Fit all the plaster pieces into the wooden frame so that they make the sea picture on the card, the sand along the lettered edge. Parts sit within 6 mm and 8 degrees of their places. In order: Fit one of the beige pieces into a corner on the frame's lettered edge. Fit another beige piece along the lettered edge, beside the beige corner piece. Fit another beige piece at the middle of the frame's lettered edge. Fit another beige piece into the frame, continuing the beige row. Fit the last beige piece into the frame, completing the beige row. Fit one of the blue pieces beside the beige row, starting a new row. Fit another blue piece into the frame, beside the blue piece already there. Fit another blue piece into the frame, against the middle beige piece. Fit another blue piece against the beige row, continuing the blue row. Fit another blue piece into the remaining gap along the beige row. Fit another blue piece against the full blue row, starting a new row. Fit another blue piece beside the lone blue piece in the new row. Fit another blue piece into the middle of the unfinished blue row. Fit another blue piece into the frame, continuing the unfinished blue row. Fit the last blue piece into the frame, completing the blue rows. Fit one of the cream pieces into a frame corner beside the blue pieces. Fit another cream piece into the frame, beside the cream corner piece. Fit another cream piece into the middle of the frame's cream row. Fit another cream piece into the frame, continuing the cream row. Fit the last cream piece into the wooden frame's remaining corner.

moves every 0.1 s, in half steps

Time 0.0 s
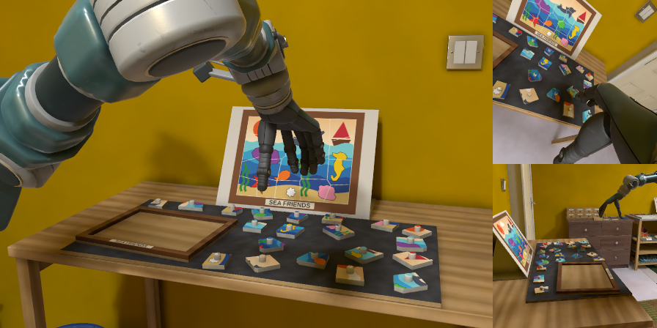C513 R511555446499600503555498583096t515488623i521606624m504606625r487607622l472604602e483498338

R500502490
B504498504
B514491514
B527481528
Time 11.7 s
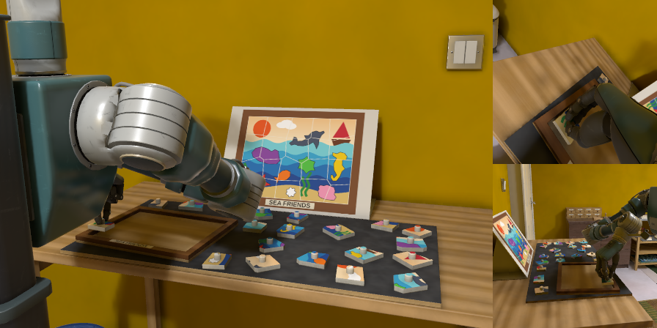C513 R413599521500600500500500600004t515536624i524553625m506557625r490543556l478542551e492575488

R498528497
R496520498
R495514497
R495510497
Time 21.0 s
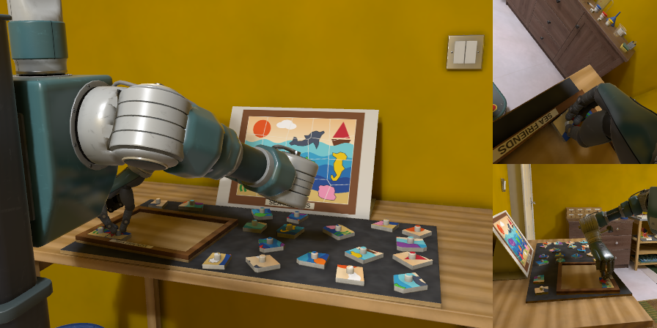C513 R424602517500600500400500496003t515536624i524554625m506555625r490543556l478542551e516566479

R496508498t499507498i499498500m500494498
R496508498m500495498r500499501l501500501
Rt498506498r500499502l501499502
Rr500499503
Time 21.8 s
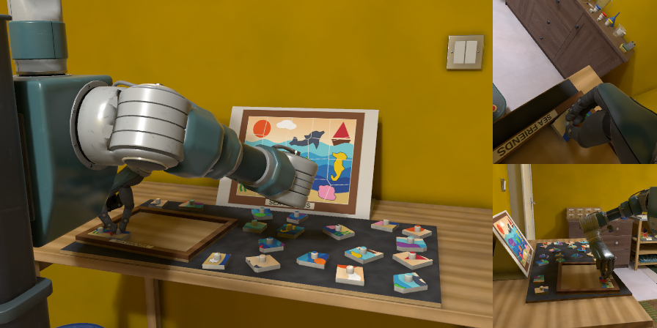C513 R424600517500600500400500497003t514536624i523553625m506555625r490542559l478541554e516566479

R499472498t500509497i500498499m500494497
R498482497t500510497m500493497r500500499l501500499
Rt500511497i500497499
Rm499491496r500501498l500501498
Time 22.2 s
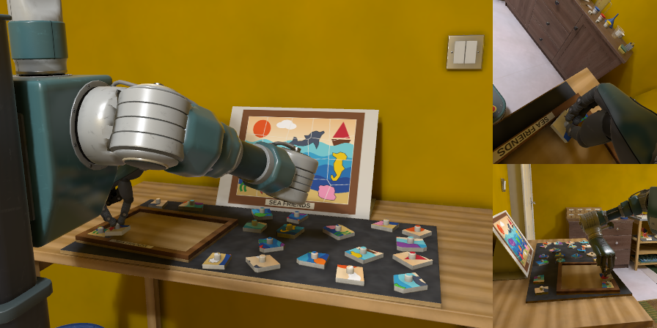C513 R424597516500600500400500496000t514540623i523551625m506553625r490542558l479541553e516564480

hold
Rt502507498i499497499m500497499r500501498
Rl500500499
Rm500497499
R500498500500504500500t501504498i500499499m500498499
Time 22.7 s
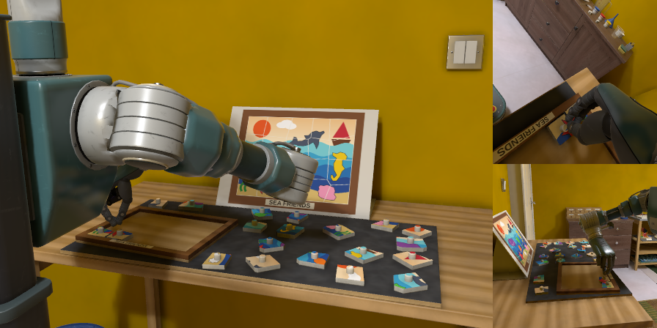C513 R424597516500600500400500497000t515542623i523551625m506551624r490543556l478542551e516564480

R503494500500508500500t501496500i500505500m500505500r500498504l501499503
R504496502500512500500t500488501i501508500m500512500r500497508l501498507
R504502502500512500500t500485502i502515502m500515501r500499506l501499505
R503504500500508500500i500512501r500500503l500499503
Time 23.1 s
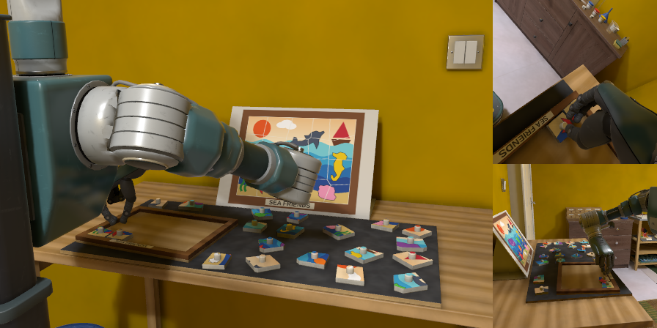C513 R425597517500600500400500504012t515533624i524559625m506561624r490540563l478540556e517564479

R500502500500504500500r500500502l500500502
R499500498r500499503
Ri500501500r500500502
Rr500500502l501500501
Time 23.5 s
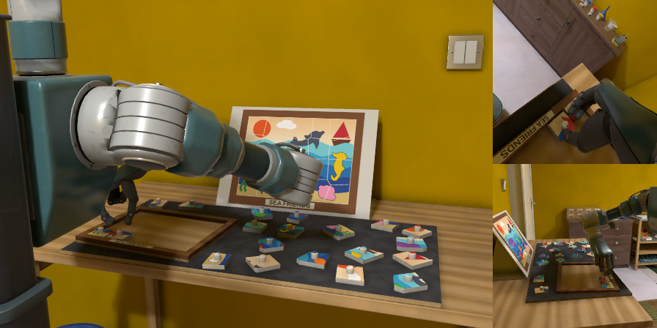C513 R425597517500600500400500506025t515527625i524567625m506567625r490540566l479540559e518564478

hold
R497502500t500504500i500497500m500497500
R497514500t500506500i500495500m500495500l500500501
R498526497t500506500i500495500m500495500
R498526497t500505500i500495500m500495500
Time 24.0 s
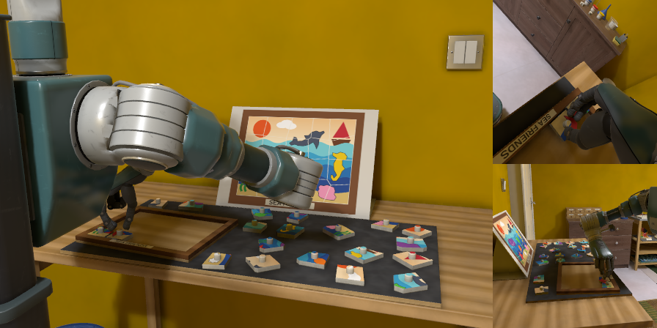C513 R425601517500600500400500506015t515532625i524562625m506562625r490540566l479539560e518566477

R499520498t500505500i500495500m500495500
R499512498t500505500i500495500m500495500
Rt500505500i500495500m500495500
Rt500502499i500499499m500499499
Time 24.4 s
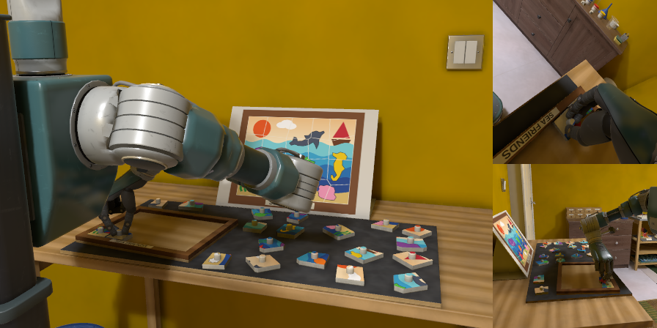C513 R425603517500600500400500506008t515535625i524558625m506558626r490540566l479539560e518567477

Rt501506498i499498499m500498499r500500499l500500499
Rt501511496i499496498m500496497r500500497l500500497
Rt501513495i499495498m499494497l501500497
Rt501512496i499494498r500500497
Rr500500497l501501498
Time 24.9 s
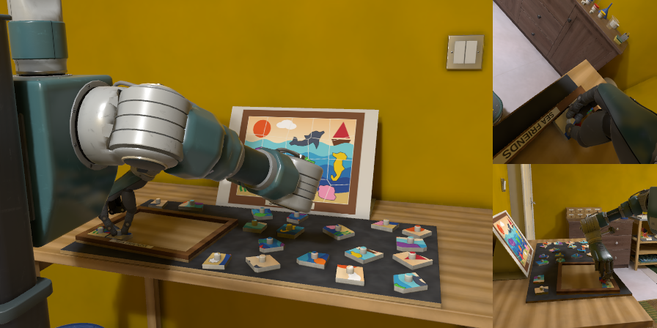C513 R425603517500600500400500506006t515537624i524557625m506558625r490540563l479540557e518567477

R497496500t500507498i499496499m500496499l501500498
R497490500r500500497l500500498
R497478500r500500497l500500498
R497466500l500500498
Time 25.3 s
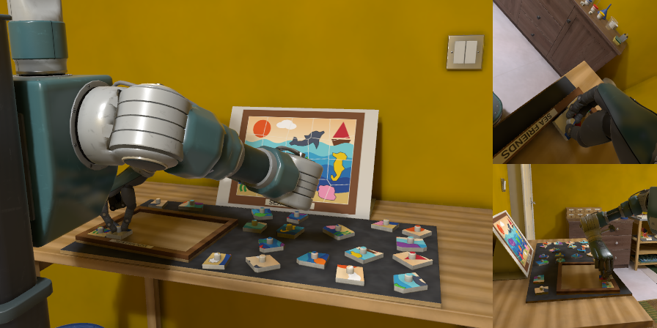C513 R425600517500600500400500506006t515537624i524558625m506558625r490540560l479540554e518566477

R494466499502492499500
R492476499500484500500r500501498l500501498e492482516
R493500501500486500500
R496518501
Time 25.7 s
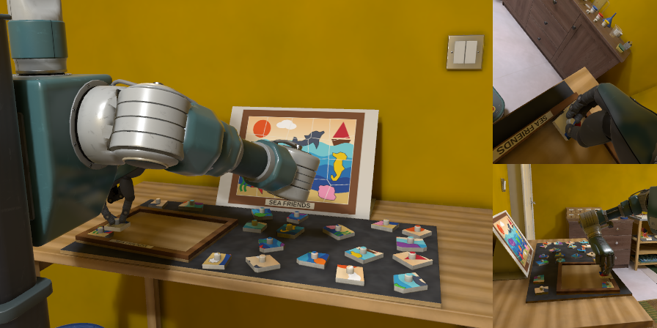C513 R424596517500600500400500498006t515537624i524558625m506558625r490541558l479541552e517563480

R499518498r499501499l500501499
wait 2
R496500498
hold
R498506497500504500500
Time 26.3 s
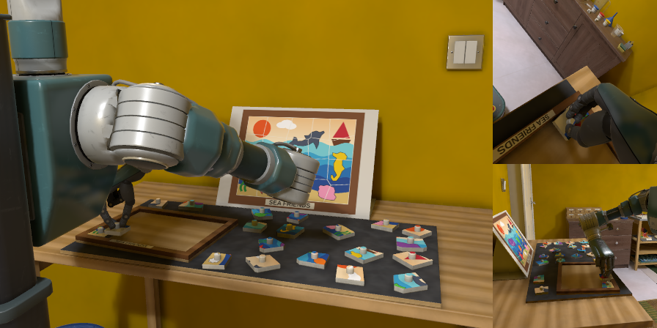C513 R424599517500600500400500498006t515537624i524558625m506558625r490542557l478542551e516564479

R500510497500510500500
R499514498
R496514498
R495514497
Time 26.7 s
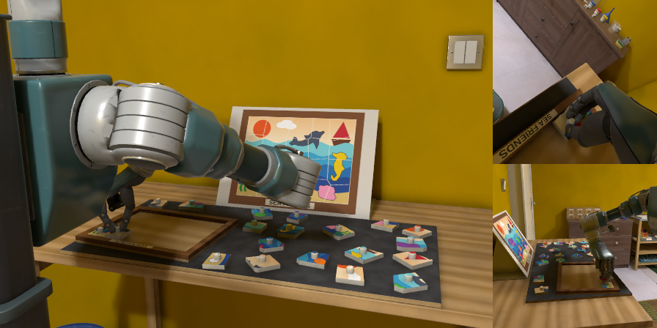C513 R424601517500600500400500502006t515537624i524558625m506558625r490542557l478542551e517566478

R495510497
R496506498
hold
hold
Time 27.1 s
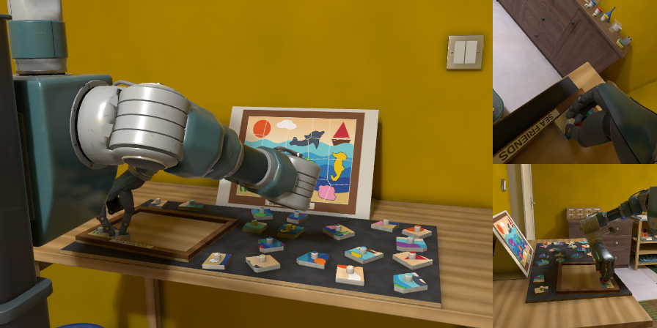C513 R424603516500600500400500502007t515536625i524558625m506558626r490542557l478542551e517567478

Rt500506498i499497499r500501500
Rt500502500i500499500m500499500
Rt500499500i500501500m500501500r500499500
Rt500499500i500502500m500502500r500499500
Rt500498500i500502500m500502500
Rt500498500i500503500m500503500
Rt500494500i500505500m500506500r500500501l500499501
Rt500491500i500507500m500507500r500500502l500500503
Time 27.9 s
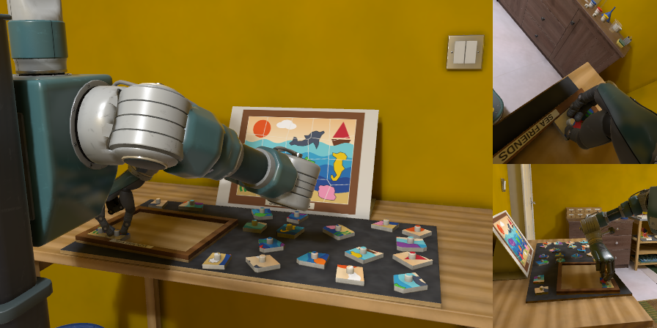C513 R424603516500600500400500502016t515532624i524562625m506563625r490541557l478541552e517567478

Rt500490500r500499506l500499503
Rt500492500r500499504l501497504
Rt500498500l501498505
R496498498t500502500r500500502l500500503
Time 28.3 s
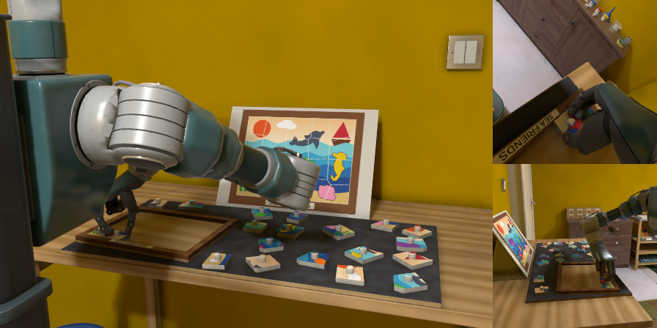C513 R424603516500600500400500502028t515524624i524567625m506567625r490540562l479539557e517567478

Rr500500502l500501503
Rr500500502l500500502
Rt500501500r500500502
Rr500500502
R499498498r500500502
R502484499l501500500
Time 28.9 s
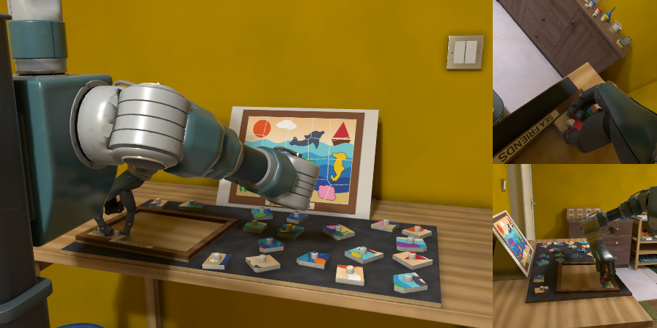C513 R424603516500600500400500502026t515526624i524567625m506567625r490540565l478539559e517567478

R509468493499502498500
R538464477499504498500
R569470461500506500500
R594480448500508500500
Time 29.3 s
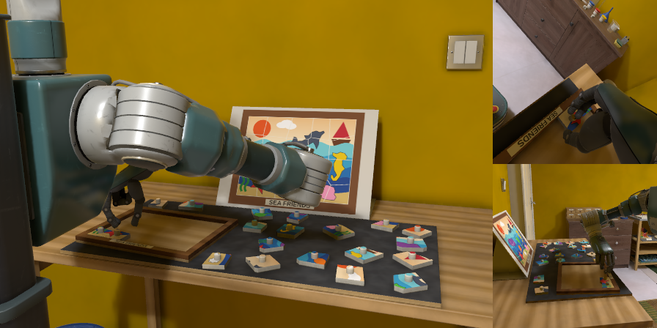C513 R432596512500600500400500505026t515526624i524567625m506567625r490540566l479539559e524563472

R606492441500508500500
R609500438500508500500e579470384
R609502438499508498500
R609500438499510498500
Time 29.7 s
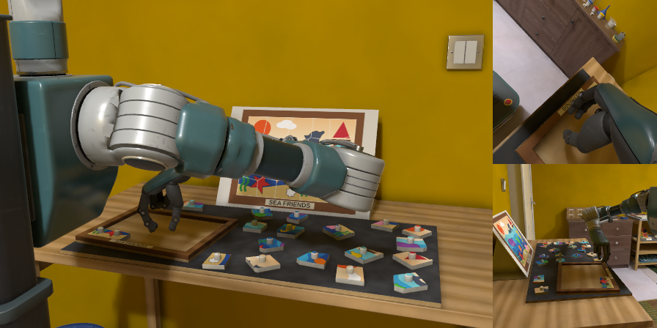C513 R452595501500600501401500510026t515526624i524567625m506567625r490540566l479539559e541557448

R606500441499510498500
R597504446499508498500
R582508452497506500500
R559516465
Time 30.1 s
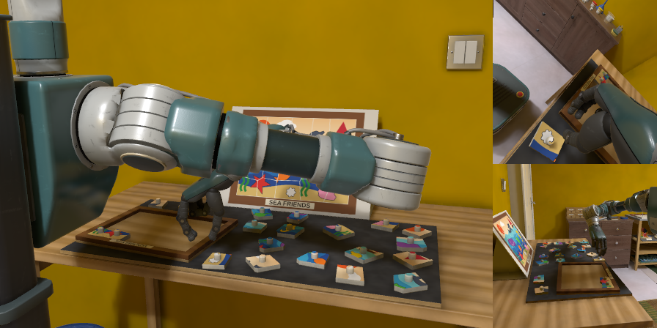C513 R476596488500600500401500517026t515526624i524567625m506567625r490540566l479539559e548548422

R539520479500502500500
R518514491
hold
R496500498499500498500
